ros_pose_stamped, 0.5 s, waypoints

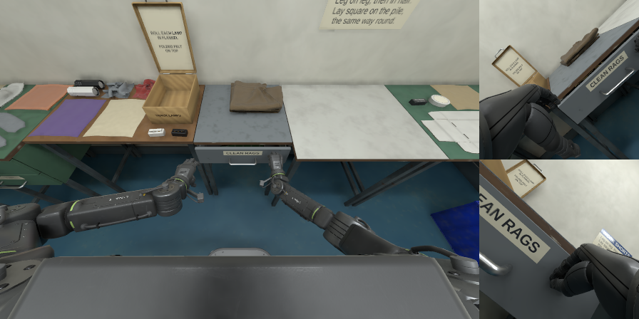R 598 -158 706, 77 3 -64, 64 3 77, 0, tips 12 34 104, 18 41 105, 4 39 104, -11 42 102, -23 44 91. L 423 171 837, 33 -2 -94, -94 6 -33, 70, tips 13 2 104, 18 -81 105, 3 -81 105, -11 -81 102, -23 -79 90. Base. Head 0 56. Camera 123 1 1388, 56 0 -83, 0 -100 0
right_pose: {position: {x: 0.5979, y: -0.1583, z: 0.7058}, orientation: {x: 0.626, y: 0.655, z: 0.305, w: 0.292}}
right_gripper: {position: 0.0000}
right_thumb: {thumb_x: 0.0124, thumb_y: 0.0338, thumb_z: 0.1042}
right_index: {index_x: 0.0181, index_y: 0.0414, index_z: 0.1053}
right_middle: {middle_x: 0.0038, middle_y: 0.0394, middle_z: 0.1043}
right_ring: {ring_x: -0.0110, ring_y: 0.0423, ring_z: 0.1024}
right_little: {little_x: -0.0230, little_y: 0.0437, little_z: 0.0915}
left_pose: {position: {x: 0.4229, y: 0.1712, z: 0.8368}, orientation: {x: -0.676, y: 0.718, z: -0.121, w: 0.114}}
left_gripper: {position: 0.0703}
left_thumb: {thumb_x: 0.0126, thumb_y: 0.0022, thumb_z: 0.1044}
left_index: {index_x: 0.0176, index_y: -0.0808, index_z: 0.1053}
left_middle: {middle_x: 0.0031, middle_y: -0.0806, middle_z: 0.1054}
left_ring: {ring_x: -0.0108, ring_y: -0.0812, ring_z: 0.1021}
left_little: {little_x: -0.0228, little_y: -0.0789, little_z: 0.0902}
base: {forward: 0.0000, left: 0.0000, turn_left: 0.000}
head: {pan: -0.003, tilt: 0.978}

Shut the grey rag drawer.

right_pose: {position: {x: 0.6112, y: -0.1588, z: 0.7054}, orientation: {x: 0.626, y: 0.656, z: 0.305, w: 0.291}}
right_gripper: {position: 0.0005}
right_thumb: {thumb_x: 0.0131, thumb_y: 0.0382, thumb_z: 0.1029}
right_index: {index_x: 0.0170, index_y: 0.0397, index_z: 0.1047}
right_middle: {middle_x: 0.0031, middle_y: 0.0405, middle_z: 0.1054}
right_ring: {ring_x: -0.0110, ring_y: 0.0422, ring_z: 0.1024}
right_little: {little_x: -0.0226, little_y: 0.0442, little_z: 0.0915}
left_pose: {position: {x: 0.4233, y: 0.1710, z: 0.8366}, orientation: {x: -0.676, y: 0.718, z: -0.120, w: 0.114}}
left_gripper: {position: 0.0702}
left_thumb: {thumb_x: 0.0127, thumb_y: 0.0021, thumb_z: 0.1044}
left_index: {index_x: 0.0176, index_y: -0.0810, index_z: 0.1053}
left_middle: {middle_x: 0.0031, middle_y: -0.0804, middle_z: 0.1054}
left_ring: {ring_x: -0.0108, ring_y: -0.0814, ring_z: 0.1021}
left_little: {little_x: -0.0234, little_y: -0.0810, little_z: 0.0894}
head: {pan: -0.005, tilt: 0.978}
